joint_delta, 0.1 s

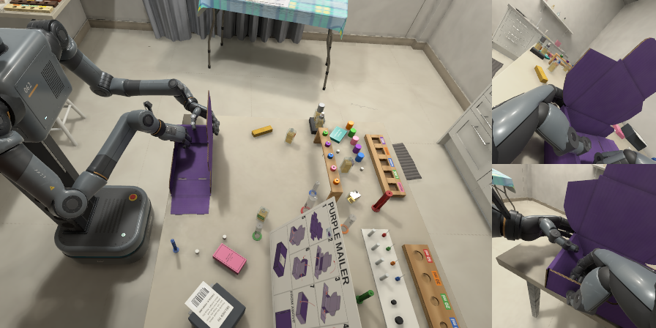R joints 27 26 -55 113 12 -75 75, 503 49 42, -5 30 -95, 100 3 -5, 14, tips 15 32 121, 25 58 120, 6 67 122, -15 72 121. L joints 9 18 -6 95 84 -46 22, 606 89 73, 2 -98 -18, -100 -3 3, 64, tips 22 -9 124, 27 -89 124, 6 -90 125, -17 -101 121. Torso joints 653. Base. Camera 719 -745 941, 6 60 -80, 100 -2 6

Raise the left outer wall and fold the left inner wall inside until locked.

R492500534473583554472486t503515496i500499501m500496501r501492500 L500497499492507497486499t495502500i500504500m500504500r500500500 B500500500
